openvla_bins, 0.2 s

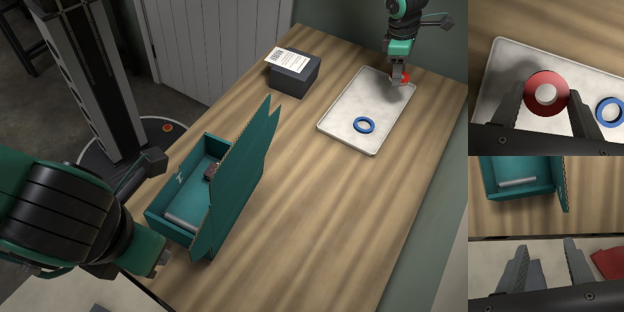R -122 131 484, 13 39 91, 89 36 -28, 41. L 447 -219 932, 24 68 69, -47 71 -53, 50. Base. Camera 1502, -1 -59 -81

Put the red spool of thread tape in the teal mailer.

128 127 128 128 128 128 95 93 126 115 128 128 128 105 128 128 128
